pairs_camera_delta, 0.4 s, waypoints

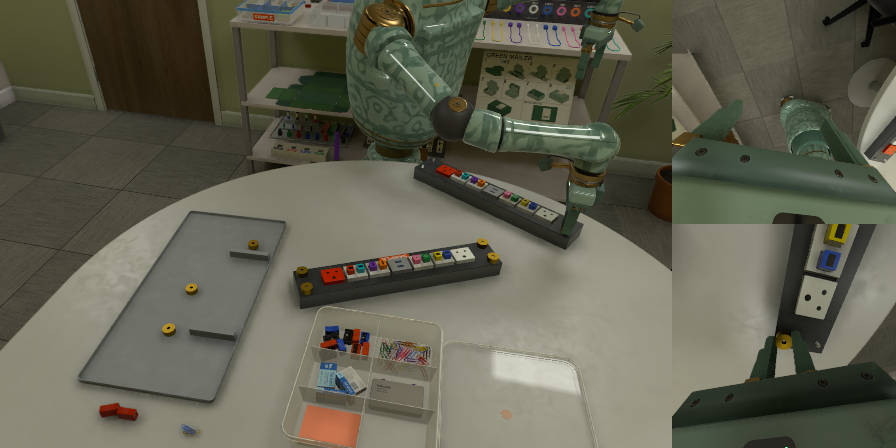R 525 3 1173, -2 80 61, 34 -57 75, 22. L 713 -439 1463, -1 80 61, -66 45 -60, 110. Base. Camera 763, 1 -80 -61

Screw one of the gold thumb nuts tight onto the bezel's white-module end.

R: position x=+0 y=+0 z=+0 rotation rx=+0.2 ry=-11.5 rz=-8.7 grip=+13 | L: position x=+0 y=+0 z=+0 rotation rx=-0.1 ry=+0.1 rz=-0.1 | base forward=+0 left=+0 turn_left=+0.0
